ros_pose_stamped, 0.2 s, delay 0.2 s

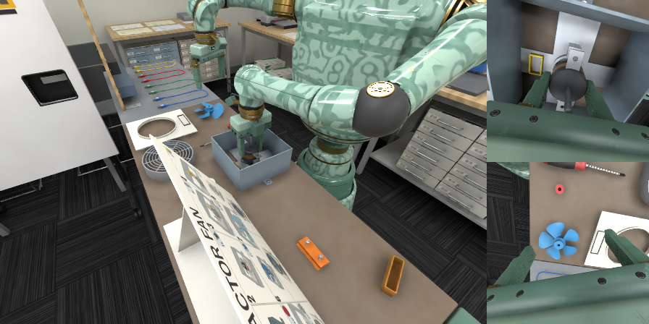R 312 -370 180, -1 0 -100, 98 20 0, 110. L 380 -92 59, 1 1 -100, -98 21 -1, 53. Base. Camera 759 293 491, -50 -55 -67, -74 68 -1
right_pose: {position: {x: 0.3118, y: -0.3702, z: 0.1797}, orientation: {x: -0.632, y: -0.775, z: 0.000, w: 0.004}}
right_gripper: {position: 0.1100}
left_pose: {position: {x: 0.3802, y: -0.0924, z: 0.0585}, orientation: {x: -0.628, y: 0.778, z: 0.000, w: 0.006}}
left_gripper: {position: 0.0526}
base: {forward: 0.0000, left: 0.0000, turn_left: 0.000}

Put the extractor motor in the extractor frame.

right_pose: {position: {x: 0.3115, y: -0.3700, z: 0.1797}, orientation: {x: -0.632, y: -0.775, z: 0.000, w: 0.004}}
left_pose: {position: {x: 0.3795, y: -0.0919, z: 0.0563}, orientation: {x: -0.628, y: 0.778, z: -0.001, w: 0.006}}
left_gripper: {position: 0.0424}
base: {forward: -0.0001, left: 0.0000, turn_left: 0.000}
